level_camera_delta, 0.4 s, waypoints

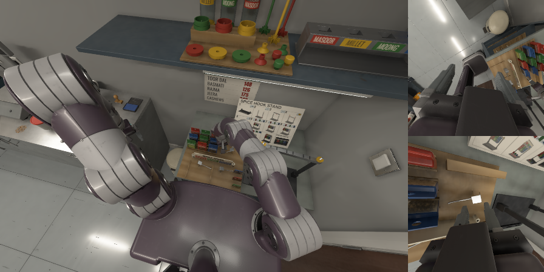R 167 874 464, 41 91 2, 91 -41 10, 37. L -335 591 332, -1 100 1, 81 0 59, 94. Base. Camera 982, 0 85 53, 100 0 0

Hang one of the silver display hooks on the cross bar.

R525548506503496500500 L499500499500500500500 B500500500
